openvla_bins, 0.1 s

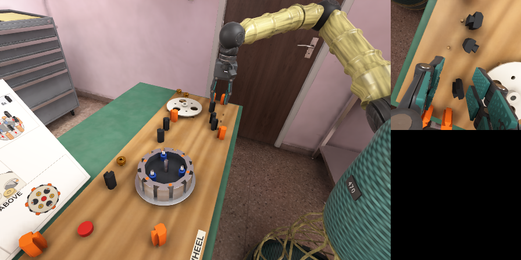R 100 -136 776, -11 80 59, -99 -15 2, 44. Camera 463, 10 -79 -60

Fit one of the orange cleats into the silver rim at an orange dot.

137 118 147 127 146 141 101
